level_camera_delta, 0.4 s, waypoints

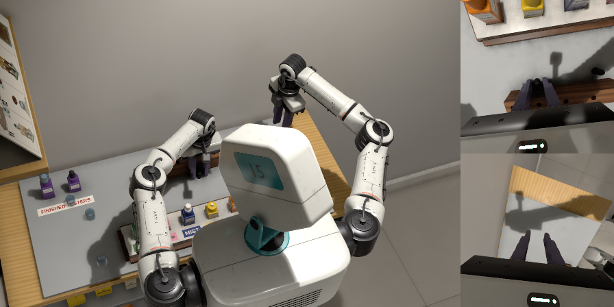R 262 1569 1285, 0 100 0, 49 0 -87, 36. L 13 1698 1180, 0 100 0, -94 0 -35, 30. Base. Camera 1728, 5 80 60, 100 -7 0

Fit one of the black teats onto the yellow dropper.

L500502500500500500478 B500500500
